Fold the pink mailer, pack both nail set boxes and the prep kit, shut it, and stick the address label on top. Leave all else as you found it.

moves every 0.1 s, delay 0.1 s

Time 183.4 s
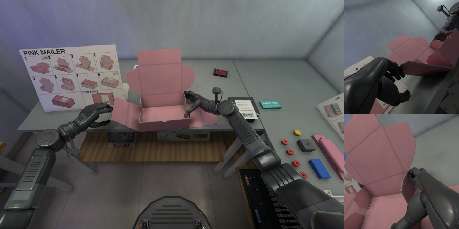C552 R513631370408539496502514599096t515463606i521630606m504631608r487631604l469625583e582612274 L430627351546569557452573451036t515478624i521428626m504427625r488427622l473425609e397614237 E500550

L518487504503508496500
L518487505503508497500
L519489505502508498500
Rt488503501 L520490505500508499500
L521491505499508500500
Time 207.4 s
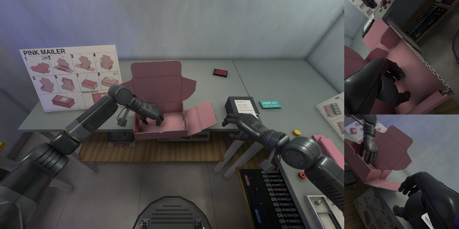C551 R557618326471587540452451572036t515521624i521572625m504573625r487573622l473575609e622592223 L476640350495599514400494503036t515479624i521428625m504428625r488428621l473425609e407598288 E500550

R506503523500495497500
R503504527502492499500
R501507528504491500500 Li501490501
R500508526505492501500 Li501492501
R499510525505492503500 Li501493501
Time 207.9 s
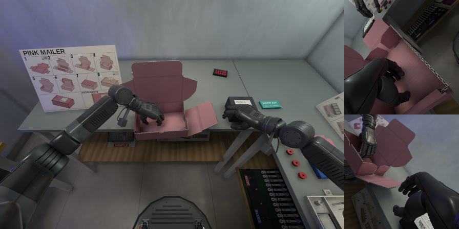C552 R560620338472588538442453567036t515521624i521572625m504573625r487573622l473575609e624588236 L476639350495599514400495503038t515479624i521423626m504428625r488428621l473425609e407598287 E500550

R498513523506493504500
R492524516510496508500 Li501494500
R486533508512500511500 Li501495500
R479524502508501508500 Li501496500
R475505500504499504500 Li501497501
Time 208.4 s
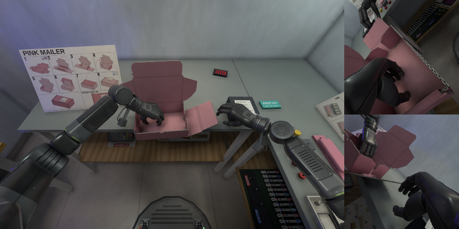C552 R556631348458577548444437553036t515521624i521572625m504573625r487573622l473575609e610605239 L476640349495599514400495503038t515479624i521424626m504428625r488428621l473425609e407598287 E500550

R475490500503495503500
R478484500504491505500 Li501498501
R480481501505488507500 Li501498501
R480481501505488507500i501500501 Li501499501
R478481502504488506500 Li501500501
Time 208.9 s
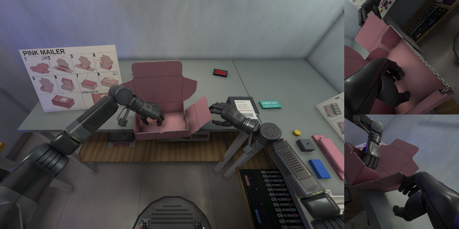C552 R544627348445569548445427541036t515521624i521572625m504573625r487573622l473575609e602612243 L476640350496599514400495503038t515479624i521424626m504428625r488428621l473425609e407598287 E500550

R477482502503488504500
R475485501502489502500 Li501500500
R473490500500490499500 Li501500500
R471494500499490498500e497495521 Li500501500
R470497500499490497500
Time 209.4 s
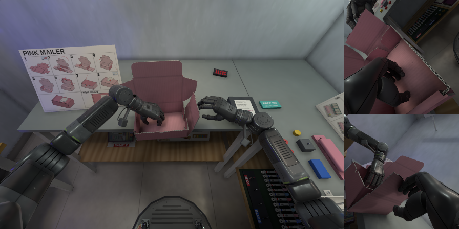C552 R531618348432563538442422526036t515521624i521572626m504573625r487573622l473575609e597613252 L477640349496599514400495503037t515479624i521425626m504428625r488428621l473425609e407598287 E500550

R471502500498488497500 Li500502500
R473507501498486497500i499501499
R478510503498485497500 Li501502500
R483512503498485496500 Li501502500
R487510502497487488500 Li501503500
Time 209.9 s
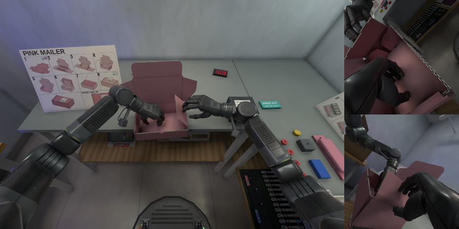C552 R517620348429567520434426513036t515521624i520572625m504573625r487573622l473575609e591611266 L477640349496599514400495503037t515479624i521426625m504428625r488428621l473425609e407598287 E500550

R489508501496491480500
R491506499496494476500
R493505497497496476500i501499500 Li500502501
R494507497498496479500t501504499i501500500r500496500l500496500
R495510498499496483500t501508499i500498500m500498500
